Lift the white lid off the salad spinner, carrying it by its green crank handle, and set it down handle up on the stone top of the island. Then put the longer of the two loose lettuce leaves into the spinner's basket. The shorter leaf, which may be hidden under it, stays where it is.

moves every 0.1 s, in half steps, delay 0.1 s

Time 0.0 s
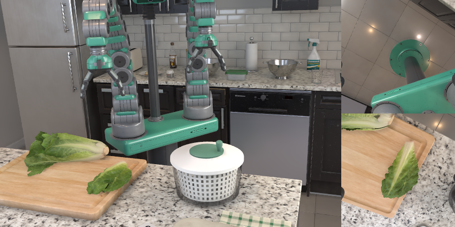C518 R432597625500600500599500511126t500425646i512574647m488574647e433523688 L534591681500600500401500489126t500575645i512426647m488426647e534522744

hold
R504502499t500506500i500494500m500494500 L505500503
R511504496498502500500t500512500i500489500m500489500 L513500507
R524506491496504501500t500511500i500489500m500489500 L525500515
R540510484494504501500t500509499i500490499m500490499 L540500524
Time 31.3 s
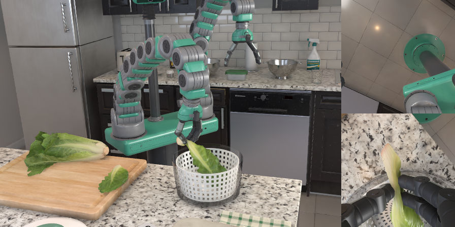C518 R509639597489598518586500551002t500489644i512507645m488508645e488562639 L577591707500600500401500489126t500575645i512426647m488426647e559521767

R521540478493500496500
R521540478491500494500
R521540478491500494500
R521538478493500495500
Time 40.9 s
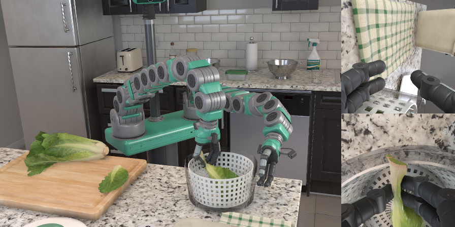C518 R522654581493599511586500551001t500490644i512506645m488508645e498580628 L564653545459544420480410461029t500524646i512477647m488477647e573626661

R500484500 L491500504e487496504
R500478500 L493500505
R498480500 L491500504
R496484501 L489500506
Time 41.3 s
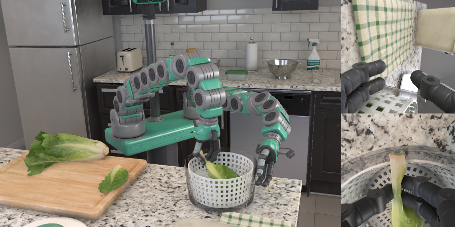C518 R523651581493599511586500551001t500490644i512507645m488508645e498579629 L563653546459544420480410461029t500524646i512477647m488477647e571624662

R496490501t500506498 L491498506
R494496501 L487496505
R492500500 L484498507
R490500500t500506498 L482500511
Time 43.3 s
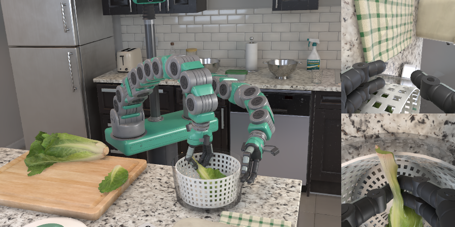C518 R516657582493599511586500551000t500490644i512505645m488508645e493576630 L552653552460544420479410462030t500524646i512477647m488477646e560612668

R504510499
R504508499
Lm500501500
hold
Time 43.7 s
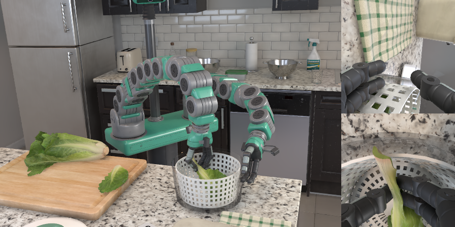C518 R516658582493599511586500551000t500489644i512505644m488508645e493577630 L552653552460544419479410462030t500524646i512477647m488477646e560612668

hold
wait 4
Lm500501500
hold
hold
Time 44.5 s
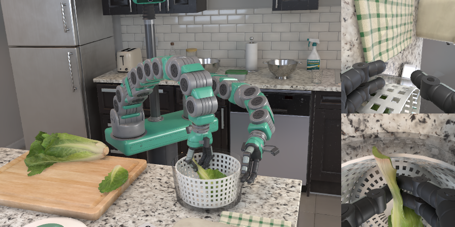C518 R516658582493599511586500551000t500489644i512505644m488508645e493577630 L552653552460544420479410462030t500524646i512477647m488477647e560612668

hold
hold
hold
hold
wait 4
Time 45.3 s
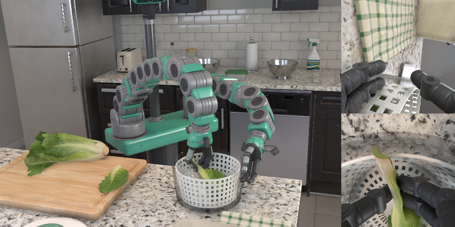C518 R516658582493599511586500551000t500489644i512505644m488508645e493577630 L552653552460544420479410462030t500524646i512477647m488477647e560612668

hold
hold
hold
hold
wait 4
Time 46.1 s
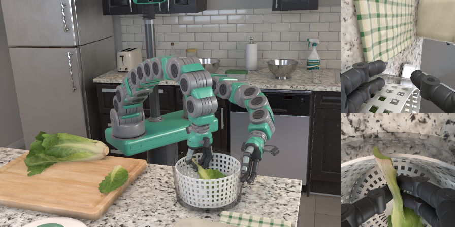C518 R516658582493599511586500551000t500489644i512505644m488508645e493577630 L552653552460544420479410462030t500524646i512477647m488477647e560612668

Lm500501499
hold
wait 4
Lm500501500
hold
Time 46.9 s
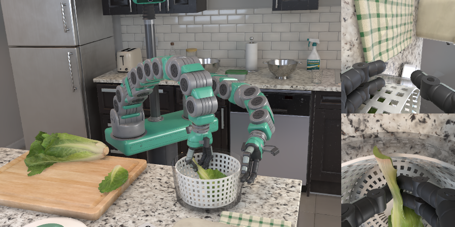C518 R516658582493599511586500551000t500489644i512505644m488508645e493577630 L552653552460544420479410462030t500524646i512477647m488477646e560612668

hold
hold
hold
hold
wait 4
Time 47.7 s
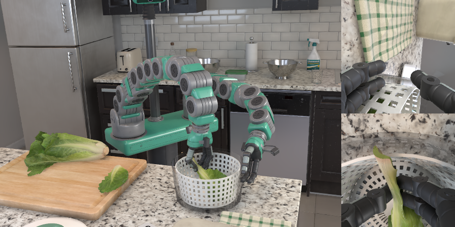C518 R516658582493599511586500551000t500489644i512505644m488508645e493577630 L552653552460544420479410462029t500524646i512477647m488477647e560612668

hold
hold
hold
hold
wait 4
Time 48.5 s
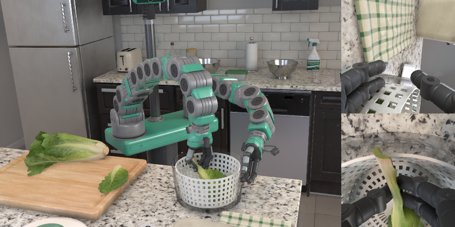C518 R516658582493599511586500551000t500489644i512505644m488508645e493577630 L552653552460544420479410462029t500524646i512477647m488477647e560612668

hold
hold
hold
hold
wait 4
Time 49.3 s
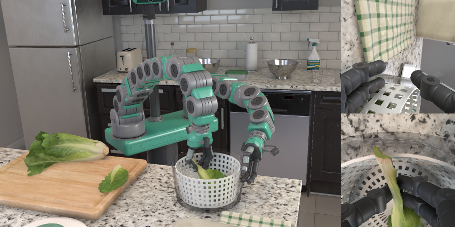C518 R516658582493599511586500551000t500489644i512505644m488508645e493577630 L552653552460544420479410462029t500524646i512477647m488477647e560612668

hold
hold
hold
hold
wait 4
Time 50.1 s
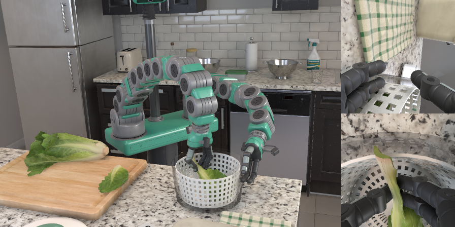C518 R516658582493599511586500551000t500489644i512505644m488508645e493577630 L552653552460544420479410462029t500524646i512477647m488477647e560612668

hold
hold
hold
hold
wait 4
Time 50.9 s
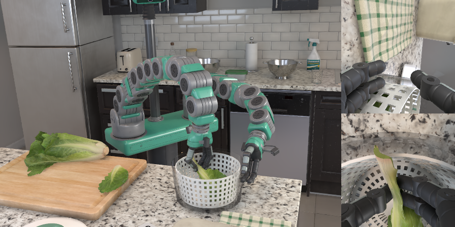C518 R516658582493599511586500551000t500489644i512505644m488508645e493577630 L552653552460544420479410462029t500524646i512477647m488477647e560612668

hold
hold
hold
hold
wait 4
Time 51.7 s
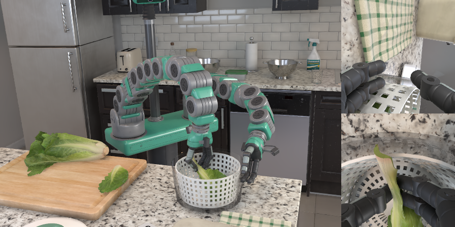C518 R516658582493599511586500551000t500489644i512505644m488508645e493577630 L552653552460544420479410462029t500524646i512477647m488477647e560612668

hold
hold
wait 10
R503512496502500500500
R503518496
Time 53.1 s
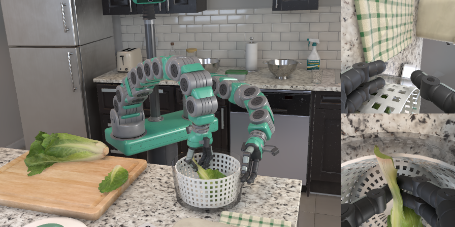C518 R516658582493599511586500551000t500489644i512505644m488508645e493577630 L552653552460544420479410462029t500524646i512477647m488477647e560612668

R501522496504500501500
R501526496505500503500
R501530494505500503500
R501532496505500503500m500497500
